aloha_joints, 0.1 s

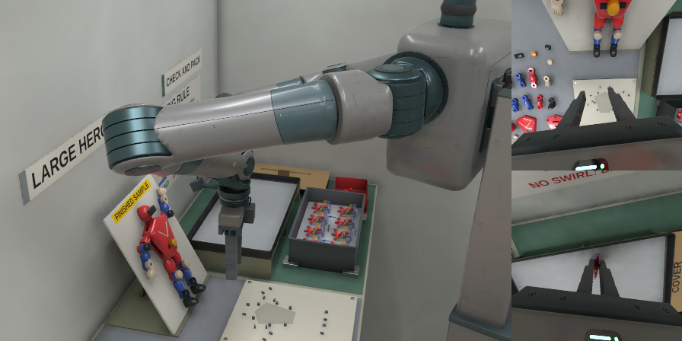R joints 66 19 -83 68 -111 81 48, 693 -110 112, 0 0 -100, 5 -100 0, 13. L joints 86 52 -124 134 -119 66 -63, 394 259 151, 0 0 -100, 47 -89 0, 54. Torso joints 886. Base. Camera -278 1175 907, 51 -75 -41, -82 -57 2
[1.500, 0.903, -2.162, 2.330, -2.085, 1.152, -1.104, 0.42, 1.154, 0.323, -1.447, 1.195, -1.937, 1.414, 0.830, 0.11, 0.886, 0.000, 0.000, 0.000]

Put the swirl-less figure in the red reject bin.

[1.500, 0.902, -2.162, 2.332, -2.086, 1.153, -1.102, 0.42, 1.178, 0.404, -1.432, 1.329, -1.918, 1.465, 0.898, 0.08, 0.886, 0.000, 0.000, 0.000]
